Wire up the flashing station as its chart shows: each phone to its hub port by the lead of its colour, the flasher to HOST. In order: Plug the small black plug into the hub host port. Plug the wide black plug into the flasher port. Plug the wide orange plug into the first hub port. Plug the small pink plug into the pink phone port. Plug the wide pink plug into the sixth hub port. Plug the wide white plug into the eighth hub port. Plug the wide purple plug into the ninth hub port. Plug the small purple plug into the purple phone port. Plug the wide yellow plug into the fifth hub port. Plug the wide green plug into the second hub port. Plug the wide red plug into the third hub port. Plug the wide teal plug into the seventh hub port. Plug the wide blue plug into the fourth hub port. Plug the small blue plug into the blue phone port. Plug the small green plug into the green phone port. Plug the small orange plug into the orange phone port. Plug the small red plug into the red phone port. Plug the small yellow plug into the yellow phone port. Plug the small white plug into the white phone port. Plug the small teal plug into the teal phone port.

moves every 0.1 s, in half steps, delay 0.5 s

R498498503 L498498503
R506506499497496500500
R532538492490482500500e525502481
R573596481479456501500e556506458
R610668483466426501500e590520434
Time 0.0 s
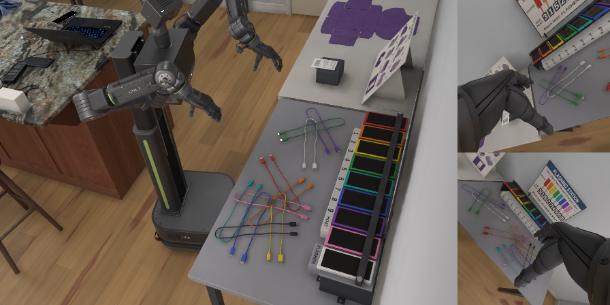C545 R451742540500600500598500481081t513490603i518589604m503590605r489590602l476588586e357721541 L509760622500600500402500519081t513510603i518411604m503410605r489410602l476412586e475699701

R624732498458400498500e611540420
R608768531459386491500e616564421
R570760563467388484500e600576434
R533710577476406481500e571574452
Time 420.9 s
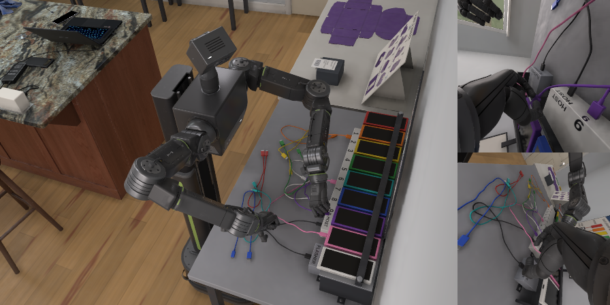C545 R498799455531594487540500591016t514519591i514559592m506537562r492534555l482533550e415720454 L547814480547582469554500584003t515473591i515452592m505462552r492463547l482464543e552768585

hold
hold
hold
hold
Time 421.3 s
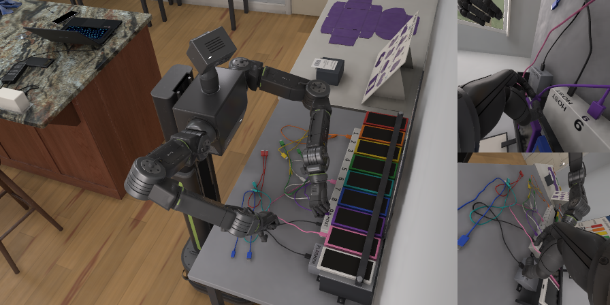C545 R498799455531594487540500591016t514519591i514559592m506537562r492534555l482533550e415720454 L547814480547582469554500584003t515473591i515452592m505462552r492463547l482464543e552768585

hold
hold
L506498499508500503500
L510496497514498508500
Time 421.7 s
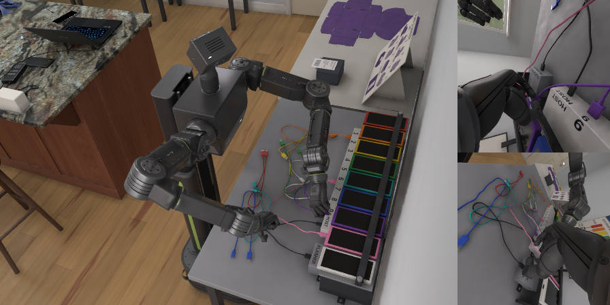C545 R498799455531594487540500591016t514519591i514559592m506537562r492534555l482533550e415720454 L547814480547582469554500584003t515473591i515452592m505462552r492463547l482464543e552768585

L512496497514498508500
L508496499
L504498501
L505500504
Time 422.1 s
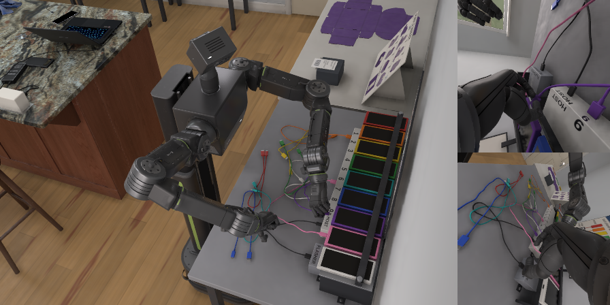C545 R498799455531594487540500591016t514519591i514559592m506537562r492534555l482533550e415720454 L547814480547582469554500584003t515473591i515452592m505462552r492463547l482464543e552768585

L506500505502498501500t502484491i504515489m500500501
L508502506502496504500t502482489i504517487
L509502505505492507500t503479487i505519485
L508500503511488509500t503477485i505521483
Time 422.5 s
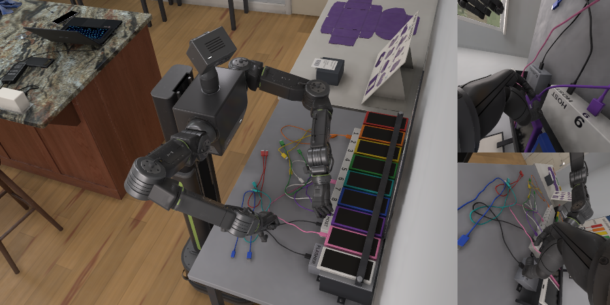C545 R498799455531594487540500591016t514519591i514559592m506537562r492534555l482533550e415720454 L549814479544586475554497584003t515473591i515452592m505462552r492463547l482464543e551766582

L507496498522484507500t504475482i506523480
L507490495531484506500t504474481i506523479
L507488495526492503500
L508488496513500503500
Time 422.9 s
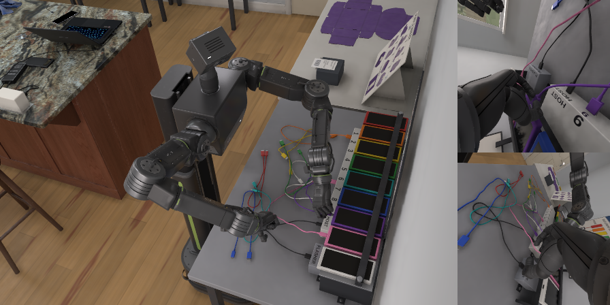C545 R498799455531594487540500591016t514519591i514559592m506537562r492534555l482533550e415720454 L549814480543587476553496585003t515473591i515452592m505462552r492463547l482464543e551766582

L510494500491504508500
L512502501474504513500
L512504501470496515500t501473479i505522482
L511504499477488510500
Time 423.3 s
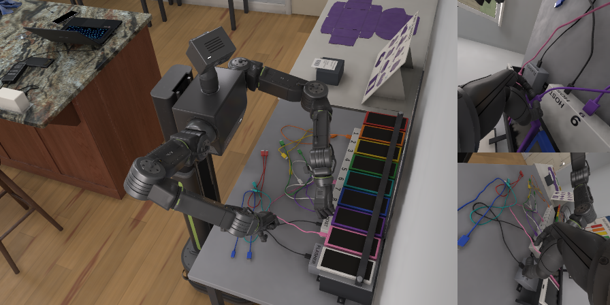C545 R498799455531594486540500591016t514519591i514559592m506537562r492534555l482533550e416720454 L549814480541591491547488587003t515473591i516452592m505462552r492463547l482464543e548763576

L514500496497490500500
L514496496513498493500
L514496496512500494500
L514500498501500498500e498492493
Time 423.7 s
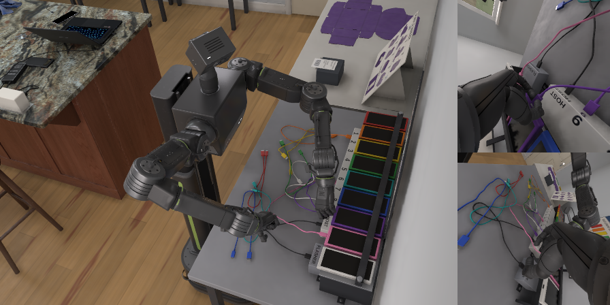C545 R498799455531594486540500591016t514519591i514559592m506537562r492534555l482533550e416720454 L550814479536592486549494587003t517473592i516453591m505462552r492463547l482464543e550766579

hold
L513500500494498501500
L513502500497498500500
hold
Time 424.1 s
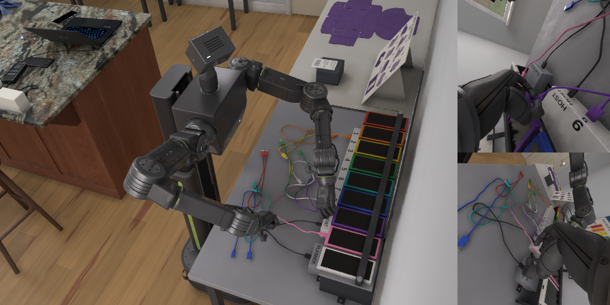C545 R497799455531594486540500591016t514519591i514559592m506537562r492534555l482533550e416720453 L550813479536592486546495589003t518473593i516454591m505462552r492463547l482464543e549766578

hold
L512496497504490498500
L512494494509484495500
L512492494515484491500
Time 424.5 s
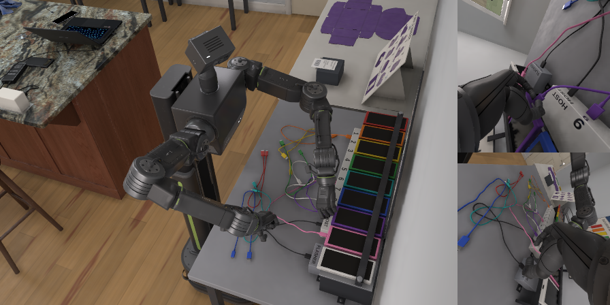C545 R497799455531594486540500591016t514519591i514559592m506537562r492534555l482533550e416720453 L550813478536592486546496589003t519473593i516454591m505462553r492463547l482464543e549765578

L511490496517490491500
L511494496513496493500t500473477i505519485
L510496497504498498500
L506502499480500510500t501475480i503517490
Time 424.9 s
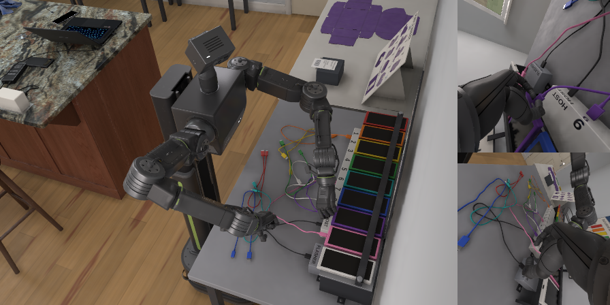C545 R497799455531594486540500591016t514519591i514559592m506537562r492534555l482533550e416720453 L550813478536592488543495590003t519473593i516454590m505462552r492463547l482464543e549764577

L501504506459500516500i503516492
L500504510462500516500t499485492i499501506l500501500
Lt499500501i497487513m500501504r500502503l501502502
Lm500501506r500502505l501502504
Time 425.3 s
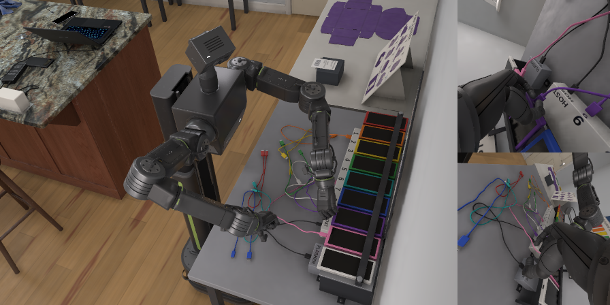C545 R498799455531594487540500591016t514519591i514559592m506537562r492534555l482533550e416720453 L552812478541591498538485591000t518469591i517461586m505462552r492463547l482464543e547761573

Lt499498499m500501507r500502506l501502505
Lm500500505r500501505l500501504
Lm500500504l500500503
Li498492509r500500502l500500502
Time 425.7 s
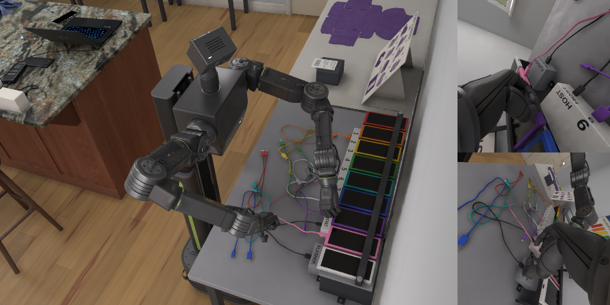C545 R498799455531594487540500591016t514519591i514559592m506537562r492534555l482533550e416719454 L552813478534592483538503592000t515465591i519470580m505462553r492463547l481465543e550767580

hold
hold
hold
hold
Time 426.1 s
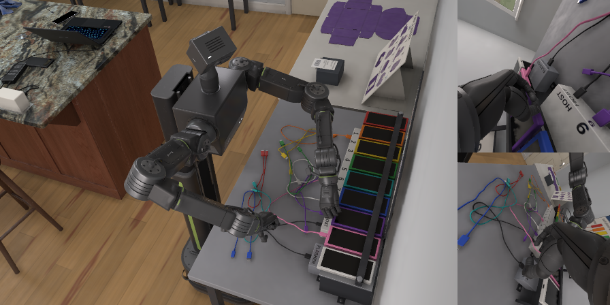C545 R498800454531594487540500591016t514519591i514559592m506537562r492534555l482533550e415720453 L552813477533592481538506592000t514465593i518466583m505463560r492466554l482467548e550767581

hold
hold
hold
hold
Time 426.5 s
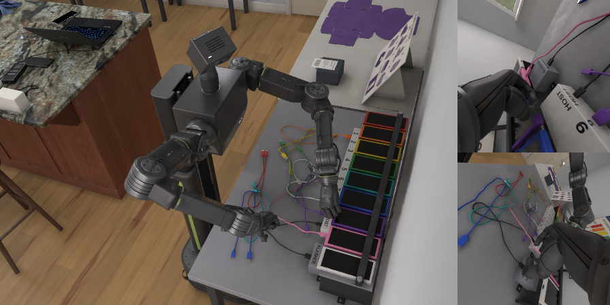C545 R498799455531594487540500591016t514519591i514559592m506537562r492534555l482533550e416720454 L552813477533592481538506592000t514466593i518466583m505463562r492466555l482467550e550767581

hold
hold
hold
hold
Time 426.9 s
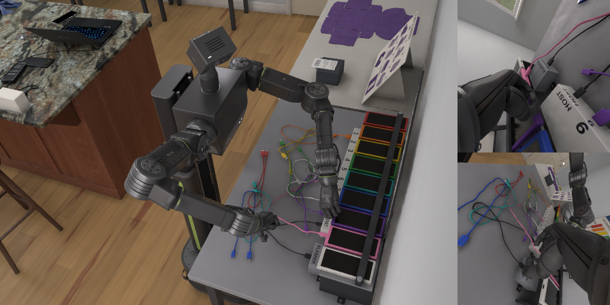C545 R498799455531594487540500591016t514519591i514559592m506537562r492534555l482533550e416720454 L552813477533592481538506592000t514466593i518466583m505463562r492466555l482467550e550767581

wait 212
Lt501498497i498492507
Lt500503498i497487509
Lt500510498i496479509
Lt500513498i496477508
Lt501511498
Li499493500
hold
hold
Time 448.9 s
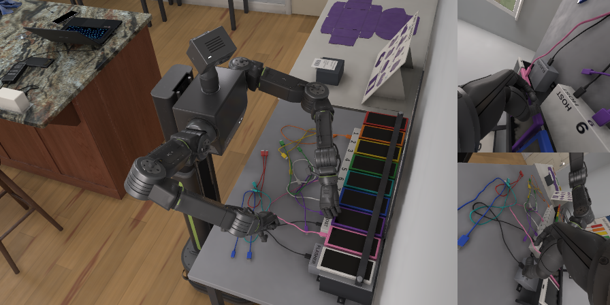C545 R498799455531594487540500591016t514519591i514559592m506537562r492534555l482533550e416720454 L552813477533592481538506592000t513468593i518463585m505463562r492466555l482467550e550767581

hold
L498498503
L492494507
L481478511
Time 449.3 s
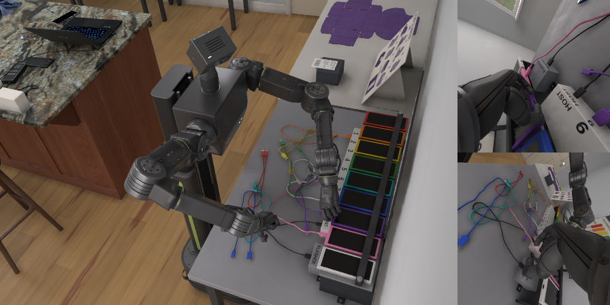C545 R498799455531594487540500591016t514519591i514559592m506537562r492534555l482533550e416720454 L552813477533592481538506592015t514480591i514442592m505463562r492466555l482467550e550767581

L473464527501500498500
L473458563503500500500
L481462602
L494474637504500501500
L504484661504502501500e534486641
L508490671504502501500e524484657
